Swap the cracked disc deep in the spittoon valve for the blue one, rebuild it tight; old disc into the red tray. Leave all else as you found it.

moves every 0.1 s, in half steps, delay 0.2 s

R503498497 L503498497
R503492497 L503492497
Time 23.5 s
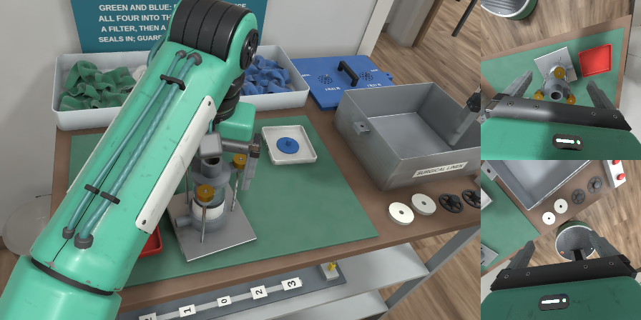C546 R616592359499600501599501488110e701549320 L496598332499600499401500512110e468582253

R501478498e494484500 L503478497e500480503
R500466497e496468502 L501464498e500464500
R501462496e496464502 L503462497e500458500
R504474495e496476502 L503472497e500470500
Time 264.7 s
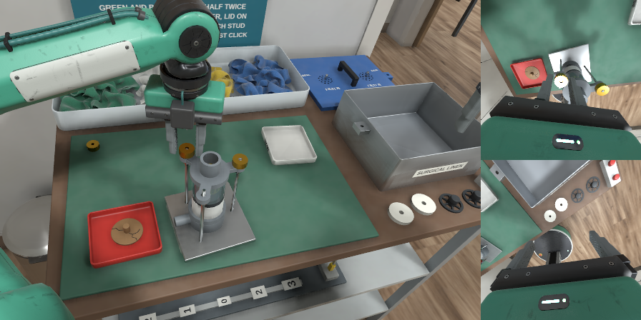C546 R616585359500600501599500487110e683550296 L488606354500600500596500528032e406569312

L501498498500390500500e502494501
L501498498500390500500
L500498497499390502500
L500498497499390502500e505492504
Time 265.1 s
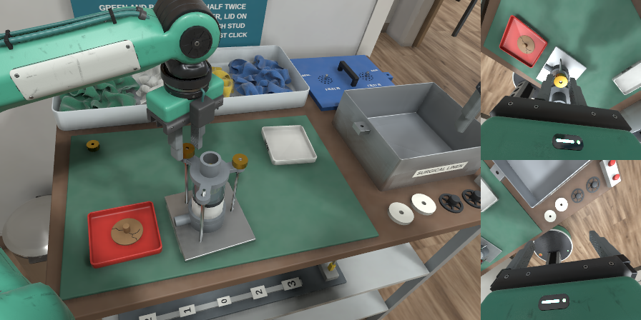C546 R616585359500600501599500487110e683550296 L488606354500600500552500585032e406567312

L501498498500388500500
L500498497500388500500
L500498497498390499500
L500498497498388499500e500496500
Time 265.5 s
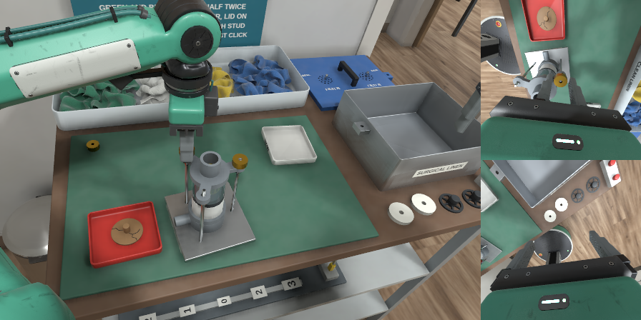C546 R616585359500600501599500487110e683550296 L488606354499600500461500592032e406566312

L501498498497390500500
L503498497499390502500
L503500497499388502500e502490501
L500498497500388500500
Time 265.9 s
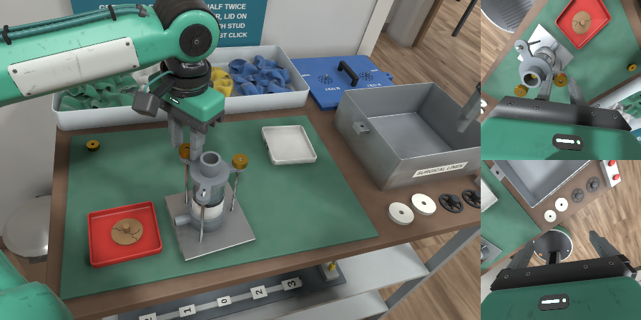C546 R616585359500600501599500487110e683550296 L488606354499600500405500532032e406566312

L498496499500388500500
L500498497500388500500
L501498498498390499500
L501498498498388499500e498494499
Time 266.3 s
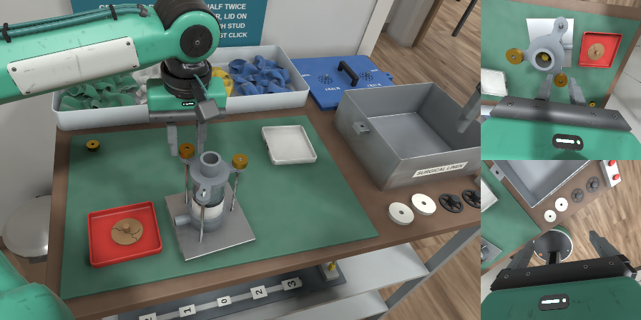C546 R616585359500600501599500487110e683550296 L488606354500600500413500450032e406564311

L501498498500388500500
L500498497499390502500
L500500497499396502481
L501500498500436500500e502494501
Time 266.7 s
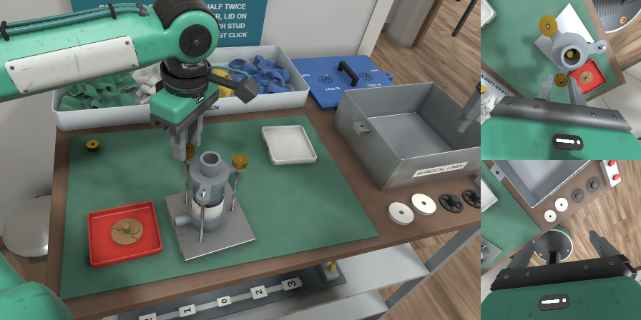C546 R616585359500600501599500487110e683550296 L488606354500600500469500405032e406563311

L501498498500488500500
L501498498500544500500
L501498498501590498500
L501498498501610498500e500506503
